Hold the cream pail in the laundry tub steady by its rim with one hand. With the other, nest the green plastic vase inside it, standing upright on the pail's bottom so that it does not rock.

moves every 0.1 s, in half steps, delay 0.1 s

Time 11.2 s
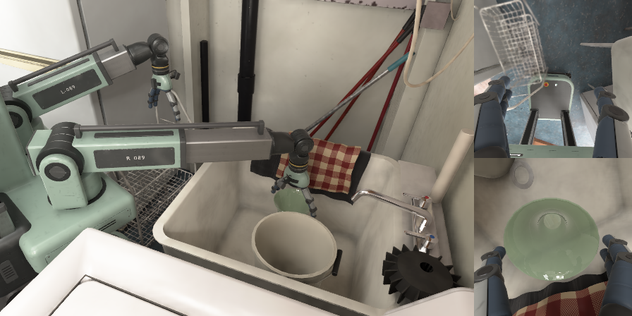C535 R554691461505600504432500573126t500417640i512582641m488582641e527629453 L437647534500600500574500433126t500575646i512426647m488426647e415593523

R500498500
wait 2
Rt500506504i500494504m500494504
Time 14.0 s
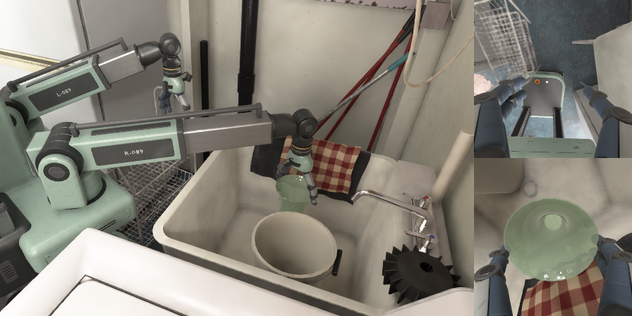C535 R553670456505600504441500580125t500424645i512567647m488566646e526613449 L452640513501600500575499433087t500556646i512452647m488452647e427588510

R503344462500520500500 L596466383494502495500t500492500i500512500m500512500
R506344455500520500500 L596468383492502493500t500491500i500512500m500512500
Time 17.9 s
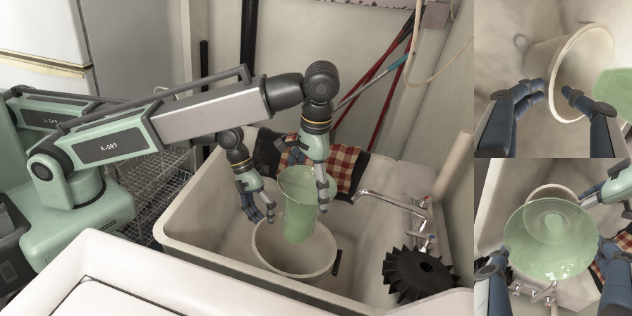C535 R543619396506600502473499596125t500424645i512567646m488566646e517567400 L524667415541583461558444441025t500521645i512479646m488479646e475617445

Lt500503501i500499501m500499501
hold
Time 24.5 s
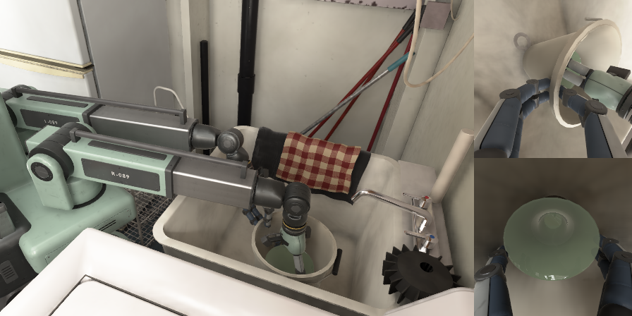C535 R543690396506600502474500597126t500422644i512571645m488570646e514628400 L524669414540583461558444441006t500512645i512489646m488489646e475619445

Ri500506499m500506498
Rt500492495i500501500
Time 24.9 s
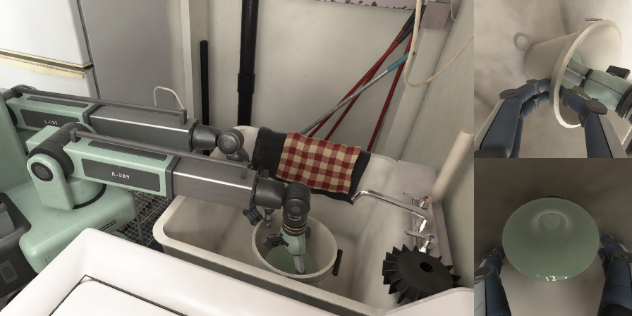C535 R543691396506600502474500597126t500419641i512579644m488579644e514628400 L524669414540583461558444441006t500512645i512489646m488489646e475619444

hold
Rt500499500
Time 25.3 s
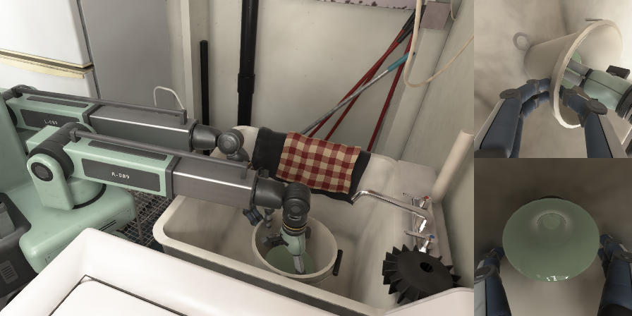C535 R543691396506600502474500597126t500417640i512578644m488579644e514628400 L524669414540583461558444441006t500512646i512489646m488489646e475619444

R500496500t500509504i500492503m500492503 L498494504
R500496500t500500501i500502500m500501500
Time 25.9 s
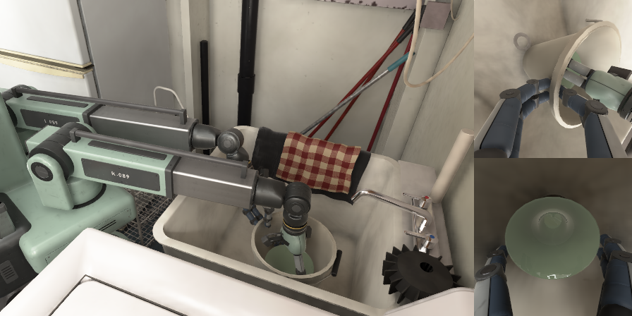C535 R543689396506600502474500597126t500422644i512578644m488578645e514627400 L524669414540583461558444441006t500512645i512489646m488489646e475619445

R503442500t500498499
R508426501
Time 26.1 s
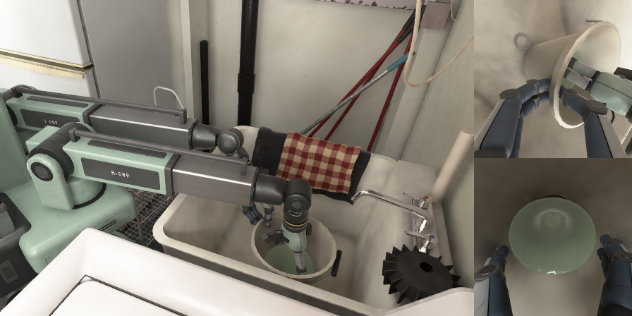C535 R543686396506600502474500597126t500421643i512579644m488578644e514624400 L524669414540583461558444441006t500512645i512489646m488489646e475619445

R511406501t500499499
R513390500
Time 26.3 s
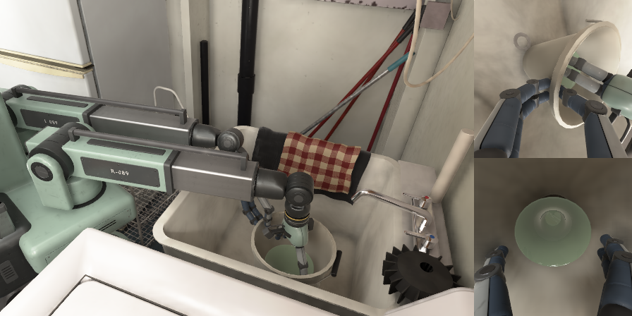C535 R543681395507600502474500597126t500420643i512579644m488578644e515620400 L524669414540583461558444441006t500512645i512489646m488489646e475619445

R508380501
R504374502 Lm500508498
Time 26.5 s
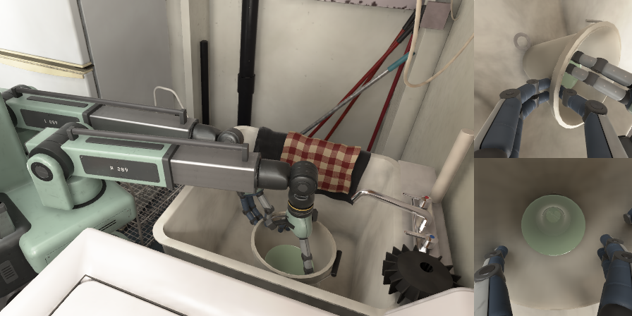C535 R544672395507600502474500597126t500420642i512579644m488579644e516613400 L524669415540583461558444441006t500512645i512489646m488489646e475619445

R497380502t500500501
R492392503
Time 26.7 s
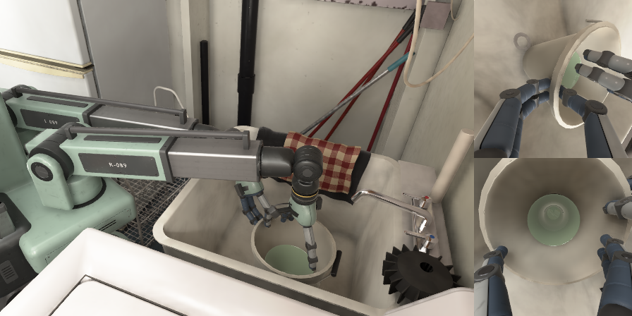C535 R545662395507600502474500597126t500420642i512579644m488579644e517604400 L524669415540583461558444441006t500512645i512489646m488489646e475619445

R492418503
R494442502t500501500
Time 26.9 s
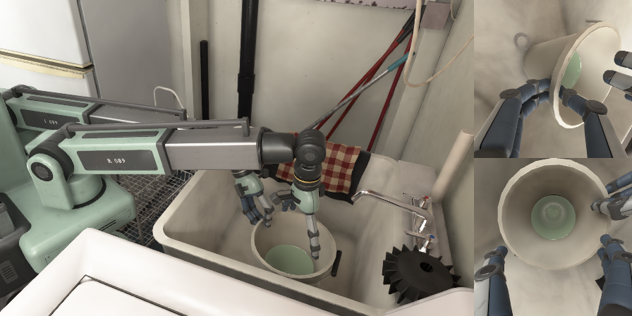C535 R545652395507600502474500597126t500419643i512579644m488579644e516596400 L524669415540583461558444441006t500512645i512489646m488489647e475619445

R497468502
R498482501
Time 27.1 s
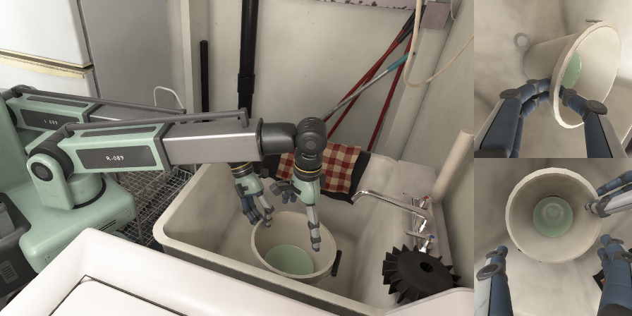C535 R544647396507600502474500597126t500420643i512579644m488579644e516591400 L524669415540583461558444441006t500512645i512489646m488489647e475619445

hold
hold
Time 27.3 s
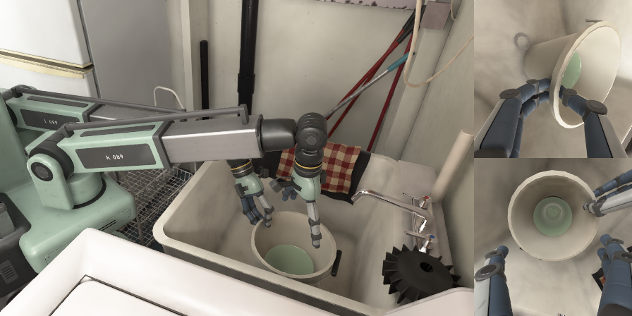C535 R544645396506600502474500597126t500420643i512579644m488579644e516590400 L524669415540583461558444441006t500512645i512489646m488489647e475619445

hold
Lt500494497i500505498m500505498
Lt500499500i500501500m500501500
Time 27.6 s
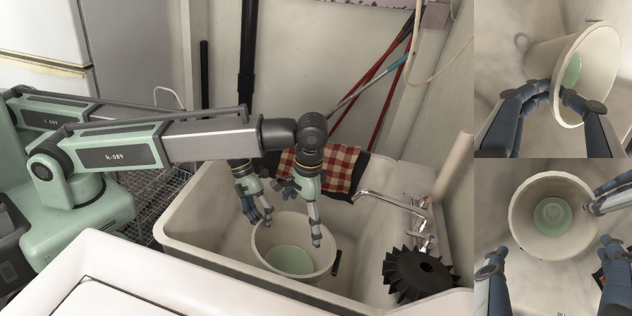C535 R544645396506600502474500597126t500420643i512579644m488579644e516590400 L524669415540583461559444441006t500512645i512489646m488489647e475619445

Lt500502500i500498500m500498500
Lt500504500i500496500m500496500
Lt500508500i500492500m500492500
Lt500519499i500480499m500480499
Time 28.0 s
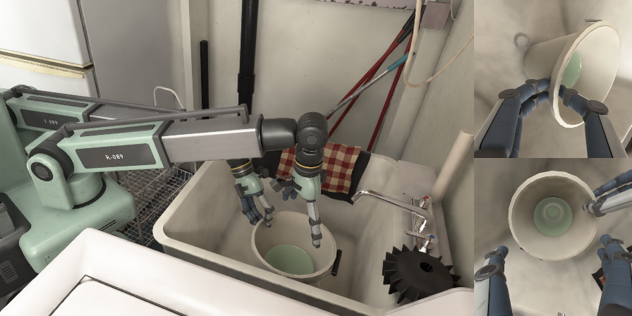C535 R544645396506600502474500597126t500420643i512579644m488579644e516590400 L524669415540583461558444441010t500514646i512487647m488487647e475619445

Lt500516500i500478499m500479499
R498498501 Li500488500m500487500
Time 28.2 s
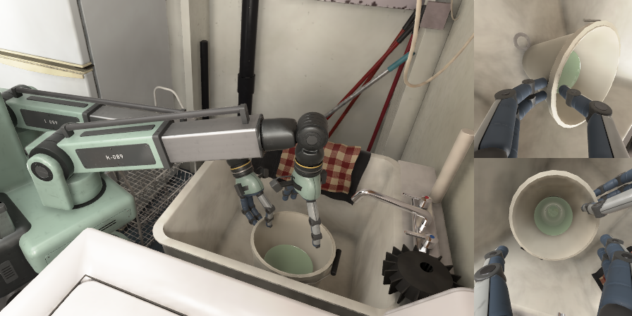C535 R544645396506600502474500597126t500420643i512579644m488579644e516590400 L524669414540583461558444441023t500520646i512480647m488480647e475619445

Li500497500m500496500
Lm500502501
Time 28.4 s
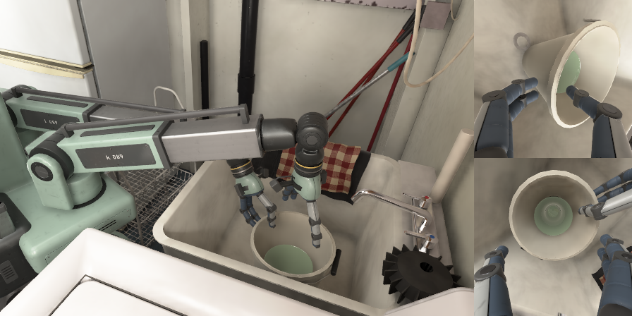C535 R544645396506600502474500597126t500420643i512579644m488579644e516590400 L524669414540583461558444441046t500530646i512467646m488468646e475619445

Lm500502500
L498498504
hold
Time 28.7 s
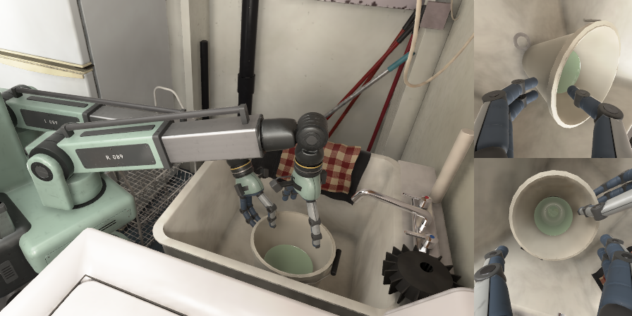C535 R544645396506600502474500597126t500420643i512579644m488579644e516590400 L524669414540583461558444441046t500531646i512469646m488469647e475619445

L495498506
L494494505
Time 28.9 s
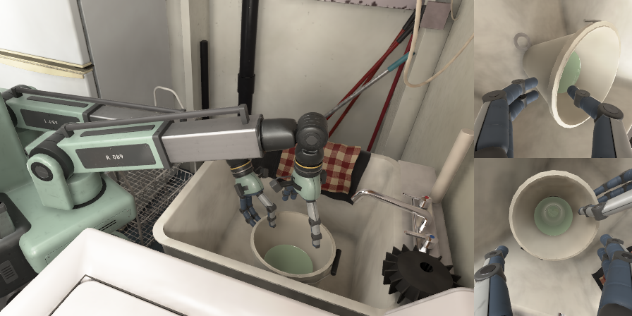C535 R544645396506600502474500597126t500420643i512579644m488579644e516590400 L524669415541583461558444441045t500531646i512469646m488469646e475619445

L495484504
L497464502
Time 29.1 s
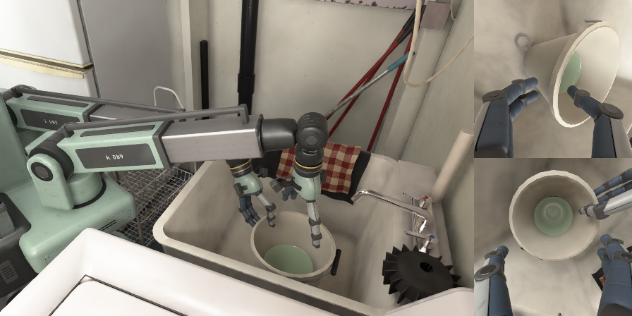C535 R544645396506600502474500597126t500420643i512579644m488579644e516590400 L523669415540583461558444441045t500531646i512469646m488469646e474619445

L496438501
L492416499
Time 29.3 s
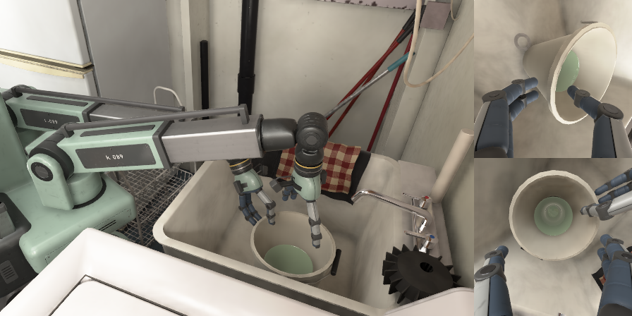C535 R544645396506600502474500597126t500420643i512579644m488579644e516590400 L523666415541583461558444441045t500531646i512469646m488469646e474617445

L485402497
L480408497
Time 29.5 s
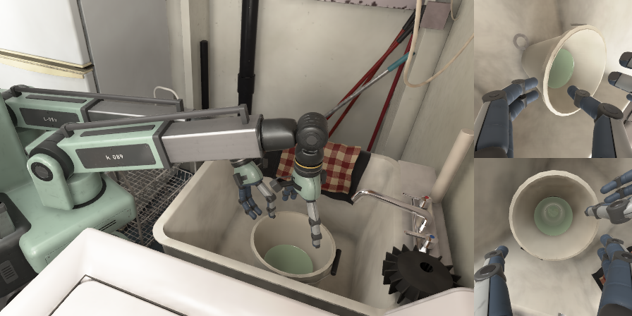C535 R544645396506600502474500597126t500420643i512579644m488579644e516590400 L523659415541583461558444441045t500531646i512469646m488469646e474612445

L483426498
L487452500
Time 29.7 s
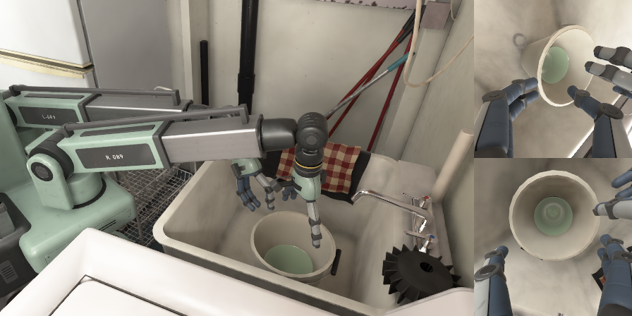C535 R544645396506600502474500597126t500420643i512579644m488579644e516590400 L521651415541583461558444441045t500531646i512469646m488469646e472605445

L493474500
hold
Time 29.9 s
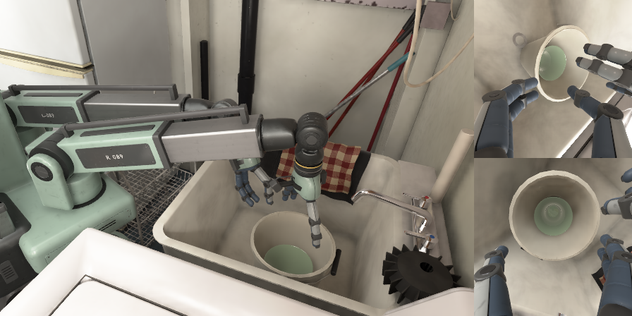C535 R544645396506600502474500597126t500420643i512579644m488579644e516590400 L520647414540583461558444441045t500531646i512469646m488469646e471601445

hold
hold
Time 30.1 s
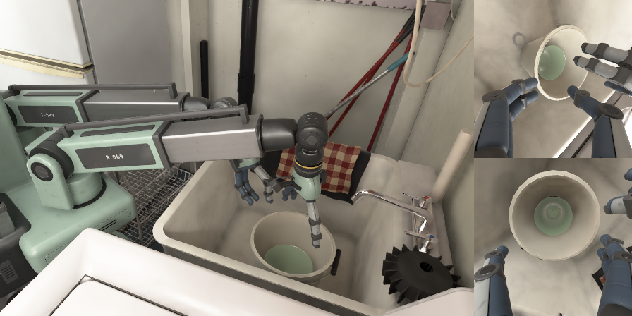C535 R544645396506600502474500597126t500420643i512579644m488579644e516590400 L520646414540583461558444441045t500531646i512469646m488469646e471599445

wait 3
L500500503
hold
hold
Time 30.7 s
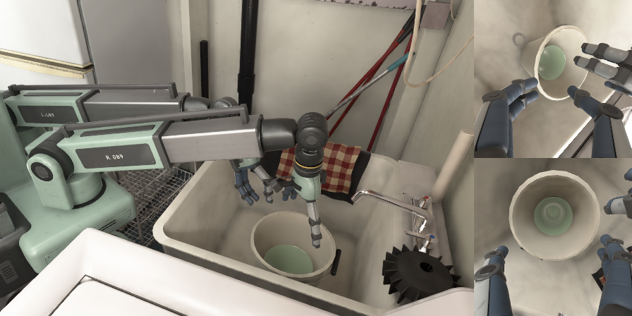C535 R544645396506600502474500597126t500420643i512579644m488579644e516590400 L520647415540583461558444441045t500531646i512469646m488469646e471599445

hold
hold
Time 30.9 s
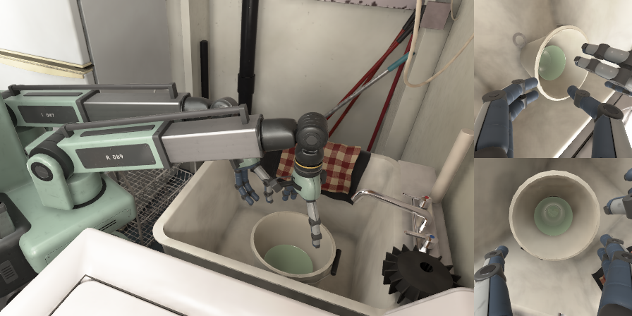C535 R544645396506600502474500597126t500420643i512579644m488579644e516590400 L520647415540583461558444441045t500531646i512469646m488469646e471600445

hold
hold
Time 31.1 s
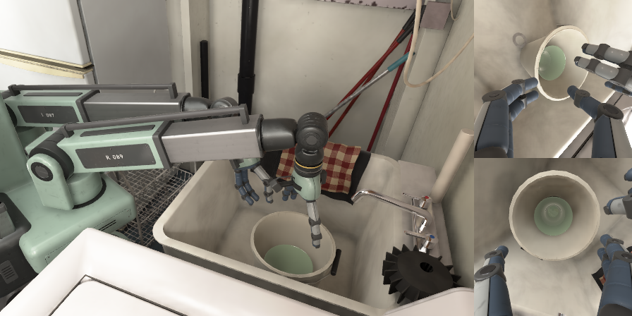C535 R544645396506600502474500597126t500420643i512579644m488579644e516590400 L520647415540583461558444441045t500531646i512469646m488469646e471600445

hold
hold
